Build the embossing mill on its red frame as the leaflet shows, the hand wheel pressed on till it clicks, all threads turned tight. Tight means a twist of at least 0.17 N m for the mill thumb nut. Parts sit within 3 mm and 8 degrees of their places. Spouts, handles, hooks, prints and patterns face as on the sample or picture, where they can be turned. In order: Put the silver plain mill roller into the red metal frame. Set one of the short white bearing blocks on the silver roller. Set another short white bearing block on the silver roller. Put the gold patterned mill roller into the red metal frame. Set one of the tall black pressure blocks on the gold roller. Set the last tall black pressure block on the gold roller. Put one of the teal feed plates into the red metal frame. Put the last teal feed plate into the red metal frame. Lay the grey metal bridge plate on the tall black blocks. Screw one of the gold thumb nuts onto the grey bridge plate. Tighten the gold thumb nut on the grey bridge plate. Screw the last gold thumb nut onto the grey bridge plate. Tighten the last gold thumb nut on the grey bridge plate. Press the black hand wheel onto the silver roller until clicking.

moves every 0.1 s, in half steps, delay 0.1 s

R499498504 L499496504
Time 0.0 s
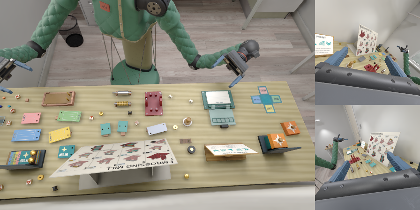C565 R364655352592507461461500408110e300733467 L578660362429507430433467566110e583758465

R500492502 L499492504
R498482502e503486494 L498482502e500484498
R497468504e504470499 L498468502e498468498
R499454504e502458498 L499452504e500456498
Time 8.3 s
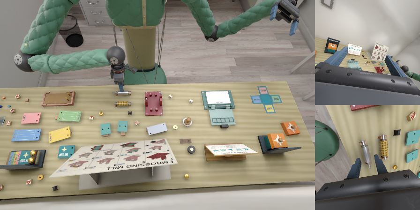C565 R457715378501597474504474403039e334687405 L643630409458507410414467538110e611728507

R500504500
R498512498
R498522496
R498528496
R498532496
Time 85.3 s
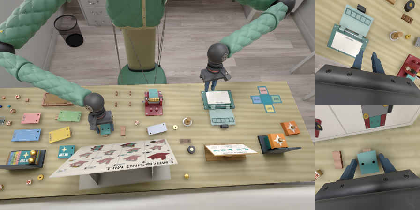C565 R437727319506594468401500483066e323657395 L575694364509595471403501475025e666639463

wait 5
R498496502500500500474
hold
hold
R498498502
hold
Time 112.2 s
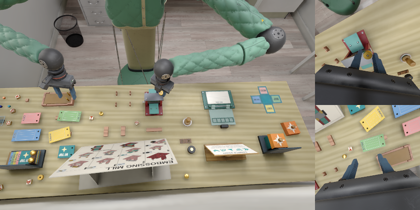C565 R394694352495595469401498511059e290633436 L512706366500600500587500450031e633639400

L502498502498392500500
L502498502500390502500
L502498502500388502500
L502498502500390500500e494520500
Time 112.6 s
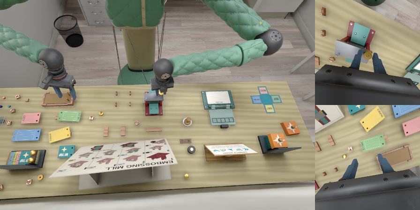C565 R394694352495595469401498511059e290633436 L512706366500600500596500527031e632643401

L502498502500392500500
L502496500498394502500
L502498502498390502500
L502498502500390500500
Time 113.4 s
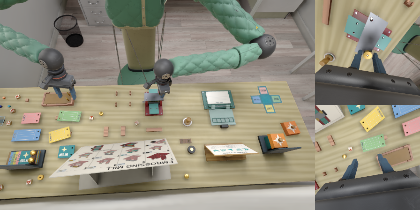C565 R394694352495595469401498511059e290633436 L512706365501600500474500597031e632653404

L502498502500390500500e492524501
L502498502498392500500
L502498502498394502500
L502496502500390502500
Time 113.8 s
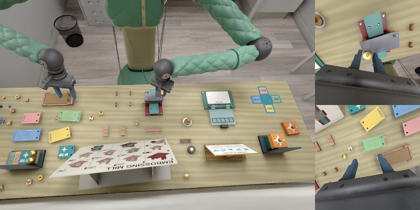C565 R394694352495595469401498511059e290633436 L512706365501600499408501538031e631658405

L502496502500390502500e492526503
L502498502500390500500
L502498502500392500500
L502498502500390500500
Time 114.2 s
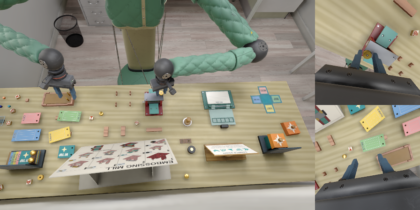C565 R394694352495595469401498511059e290633436 L512706365500600499405500468031e630664407

L502498502500390500500
L502498502498398500500e490526505
L502498502498440500500
L502498502500478500500
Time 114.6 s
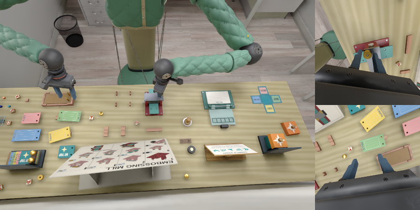C565 R394694352495595469401498511059e290633436 L512706365501600499467500406031e628671409

hold
hold
L500498502500510502488
L500498502500524500500
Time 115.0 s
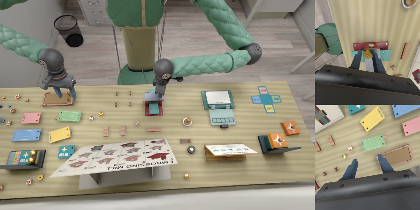C565 R394694352495595469401498511059e290633436 L512706365501600500477500403031e628671409

L502498502500550500500
L502496502500576500500
L502496502500596500500
L502496502500604500495
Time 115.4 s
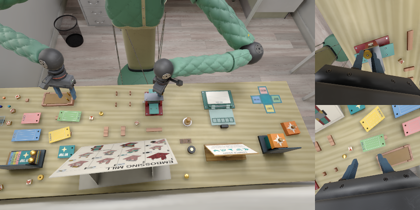C565 R394694352495595469401498511059e290633436 L512706366500600500451500413024e629669408

L502496502500608500500e505468486
L502496502500608500500
L502496502500610498500
L502496502500610498500
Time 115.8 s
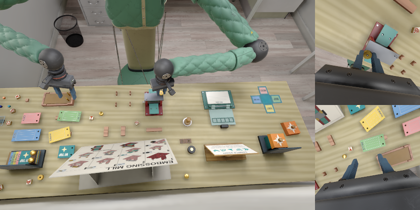C565 R394694352495595469401498511059e290633436 L512706366500600500401500483024e630662407

L502496502500608500500
L500496502500610500500e503472490
L500496502500608500500
L500496502500606500500
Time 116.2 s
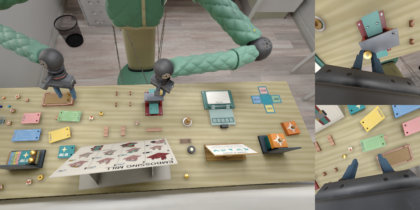C565 R394694352495595469401498511059e290633436 L512706366501600500415501553024e631656405

L500496502500608500500
L500496502500610500500
L500496502500608500500e497474488
L500496502500608500500
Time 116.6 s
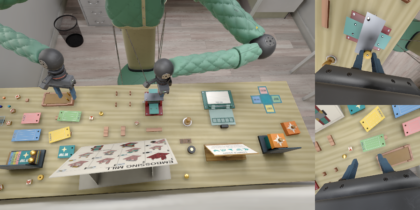C565 R394694352495595469401498511059e290633436 L512706365500600499491501600024e632652404

L500496502500610500500
L500496502500608498500
L500496502500608498500
L500496502502608500500e497476490
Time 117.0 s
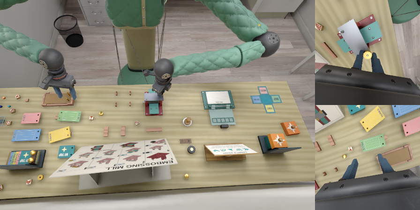C565 R394694352495595469401498511059e290633436 L512706365501600499567500575024e632646402

L500496502502610500500
L500496502500608500500
L502496502500608500500
L502496502500610498500
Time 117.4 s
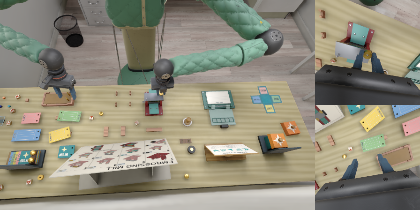C565 R394694352495595469401498511059e290633436 L512706365500600499599500512024e632642401

L502496502500608498500e497478490
L500494502500600500500
L500494502500562500500
hold
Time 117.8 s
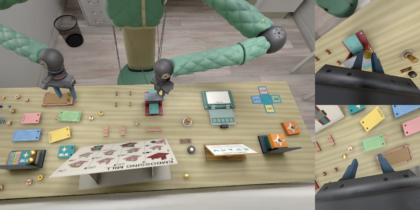C565 R394694352495595469401498511059e290633436 L512706365500600499571499430024e632637400

hold
L502494502500500500500
hold
L502494502500498500510
L502494502500490500508
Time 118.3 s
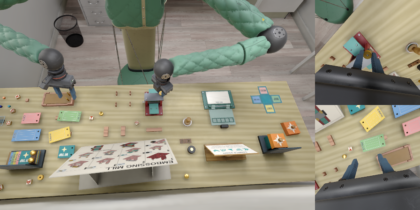C565 R394694352495595469401498511059e290633436 L512706365500600500564499423024e632637400

L502494502500476500500
L502494502500450500500
L502498502500424500500
L502500502498406500500e496518500
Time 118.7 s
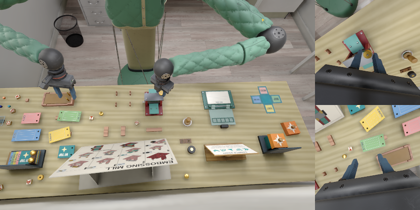C565 R394694352495595469401498511059e290633436 L512705365501600500583499444032e632638400

L502500502498398502500
L502498502500392502500
L502498502500390502500
L502498502500390500500e494520500
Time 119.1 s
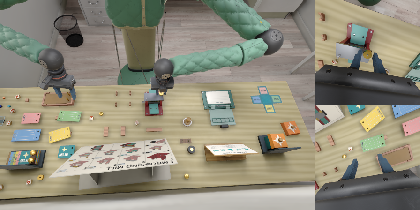C565 R394694352495595469401498511059e290633436 L512706365500600499600500507032e633642401

L502498502500390500500
L500498502498392502500
L500498502498392502500
L502498504500392500500e496522502
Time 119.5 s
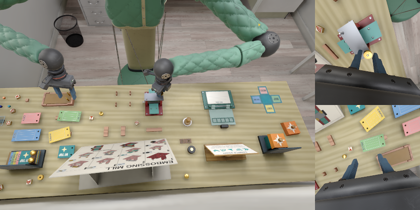C565 R394694352495595469401498511059e290633436 L512706365500600499554501584032e632647402

L502498502500390500500
L502498502500390502500
L502498502498390502500
L502498502498392500500e494522502
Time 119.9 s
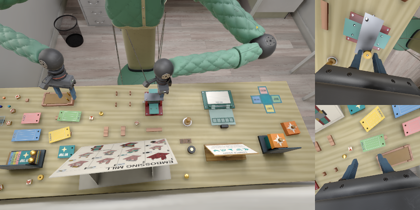C565 R394694352495595469401498511059e290633436 L512706366500600500475500597032e632652404

L502498502500390500500
L502498502500392502500
L502498502498392502500
L502498502498392500500e492524501
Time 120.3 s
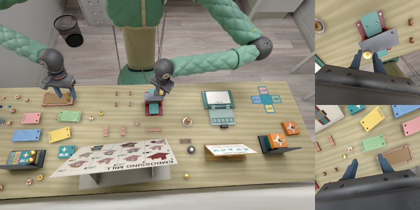C565 R394694352495595469401498511059e290633436 L512706365500600499411500546032e631657405

L502498502500392500500
L500498502500394502500
L502498502500392502500
L502498502500392500500
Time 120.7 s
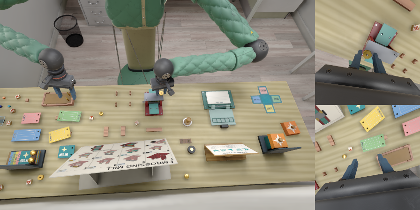C565 R394694352495595469401498511059e290633436 L512706365500600499405500467032e630663407

L502498502500392500500e488526503
L502498502500390500500
L502498500498398500500
L502500502500436500500
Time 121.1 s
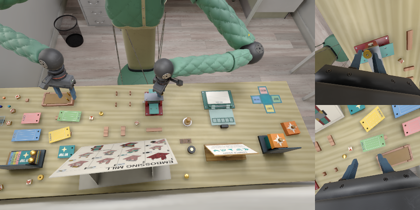C565 R394694352495595469401498511059e290633436 L512706365500600500459500409032e629669409

L502498502500478500500
hold
hold
L502496502500510500488
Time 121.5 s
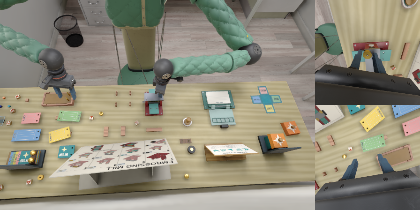C565 R394694352495595469401498511059e290633436 L512706365501600500477500403032e628671409

L502496502500524500500
L502498502500550500500
L500498502500576500500
L500498502500594500500e505470486
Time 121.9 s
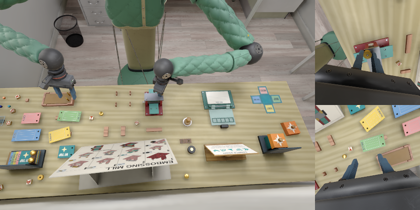C565 R394694352495595469401498511059e290633436 L512706365501600500451500413024e628670409

L502498502500604500495
L502498502500606500500
L502498502500608500500
L502498502500608498500
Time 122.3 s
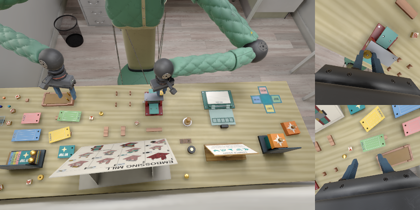C565 R394694352495595469401498511059e290633436 L512706365500600499404500473024e630663407

L502498502500610498500
L502498502500610500500e501470488
L502498502500608500500
L502498502500606498500
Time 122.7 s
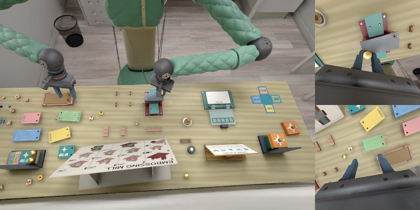C565 R394694352495595469401498511059e290633436 L512706365500600499415501553024e631657405

L502498502500608498500
L502498502500606500500
L502498502500610500500e499474490
L502498502500608498500
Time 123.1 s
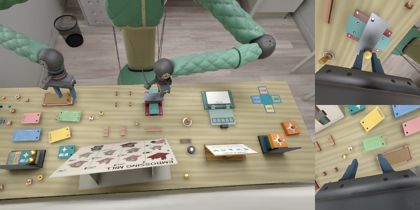C565 R394694352495595469401498511059e290633436 L512706365500600499480501598024e632653404

L502496502500608498500
L502496502500610500500
L502496502500608500500
L502496502500610498500e495476488
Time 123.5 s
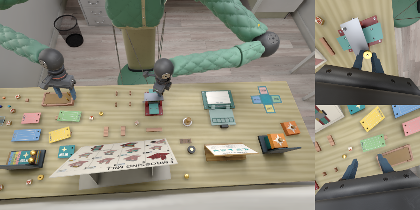C565 R394694352495595469401498511059e290633436 L512706365500600499558501581024e632647403

L502496502500608498500
L500496502502606498500
L502496502502610498500
L502496502500608500500e497478492
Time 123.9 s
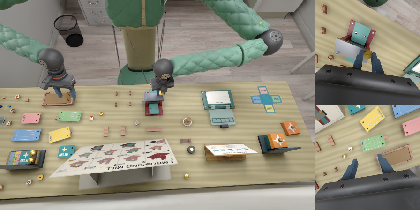C565 R394694352495595469401498511059e290633436 L512706366501600500599499513024e632642401

L502496502500610500500
L502496502500608500500
L500496502500600498500
L500496502500562498500
